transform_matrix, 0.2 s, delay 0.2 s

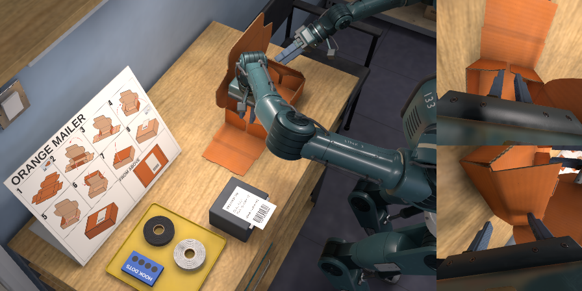R 551 -140 89, 54 59 -60, 1 71 70, 73. L 541 103 72, 2 1 -100, 100 -1 2, 22. Base. Camera 160 909 1143, 30 -51 -81, -86 -51 0
right matrix: -0.843 0.005 0.538 0.551 0.382 0.711 0.590 -0.140 -0.380 0.703 -0.601 0.089; gripper: 0.073
left matrix: 0.006 1.000 0.016 0.541 1.000 -0.006 0.005 0.103 0.005 0.016 -1.000 0.072; gripper: 0.022
base: 0.000 0.000 0.000

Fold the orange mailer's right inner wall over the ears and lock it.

right matrix: -0.826 0.002 0.563 0.552 0.359 0.773 0.523 -0.114 -0.434 0.634 -0.640 0.077; gripper: 0.067
left matrix: 0.006 1.000 0.007 0.541 1.000 -0.007 0.005 0.104 0.005 0.007 -1.000 0.063; gripper: 0.023
